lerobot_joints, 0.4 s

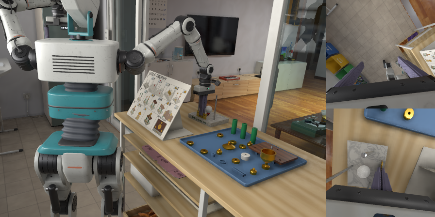R joints -34 136 -40 90 -7 37 95, 304 -619 56, 0 0 -100, -56 83 0, 3. L joints 142 31 -123 77 -48 99 -144, 476 223 382, 0 0 -100, 0 -100 0, 128. Torso joints 389. Base. Camera -1176 -315 567, 95 -5 -32, -4 -100 5
{"right_j1.pos": -34.2, "right_j2.pos": 136.0, "right_j3.pos": -40.3, "right_j4.pos": 89.9, "right_j5.pos": -6.9, "right_j6.pos": 37.1, "right_j7.pos": 94.6, "right_grip.pos": 2, "left_j1.pos": 141.5, "left_j2.pos": 30.8, "left_j3.pos": -122.9, "left_j4.pos": 76.8, "left_j5.pos": -48.5, "left_j6.pos": 98.7, "left_j7.pos": -143.7, "left_grip.pos": 100, "t1.pos": 389.4, "forward.pos": 0.0, "left.pos": 0.0, "turn_left.pos": 0.0}

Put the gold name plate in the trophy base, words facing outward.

{"right_j1.pos": -35.0, "right_j2.pos": 135.6, "right_j3.pos": -39.8, "right_j4.pos": 89.8, "right_j5.pos": -7.0, "right_j6.pos": 36.5, "right_j7.pos": 94.8, "right_grip.pos": 14, "left_j1.pos": 141.5, "left_j2.pos": 30.8, "left_j3.pos": -122.9, "left_j4.pos": 76.7, "left_j5.pos": -48.5, "left_j6.pos": 98.7, "left_j7.pos": -143.7, "left_grip.pos": 100, "t1.pos": 389.3, "forward.pos": 0.0, "left.pos": 0.0, "turn_left.pos": 0.0}
